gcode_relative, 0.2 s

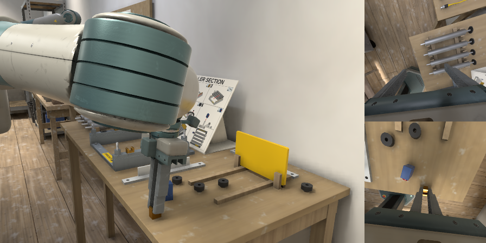R 327 -428 29, -14 2 -99, -16 -99 0, 16. L 514 435 250, 0 0 -100, 95 -31 0, 128. Base. Camera -27 -907 375, 65 72 -24, 74 -67 1

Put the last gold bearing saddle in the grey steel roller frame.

T1 G91 G1 X2.5 Y3.0 Z28.7 A0.0 B0.0 C0.0 S6.2
